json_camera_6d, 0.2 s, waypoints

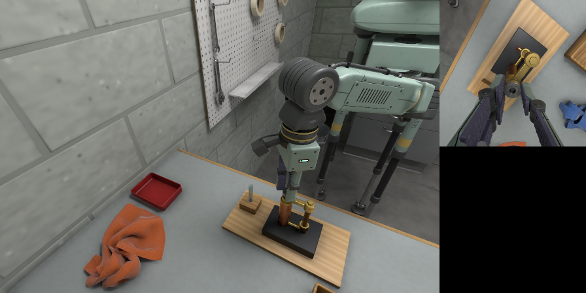R 155 95 502, 7 79 61, 4 61 -79, 23. Base. Camera 559, -7 -79 -61
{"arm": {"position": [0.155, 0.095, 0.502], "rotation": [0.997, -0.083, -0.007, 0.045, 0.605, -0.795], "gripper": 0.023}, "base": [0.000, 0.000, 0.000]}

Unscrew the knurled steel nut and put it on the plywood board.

{"arm": {"position": [0.155, 0.095, 0.502], "rotation": [0.996, -0.089, 0.001, 0.055, 0.605, -0.794], "gripper": 0.018}, "base": [0.000, 0.000, 0.000]}
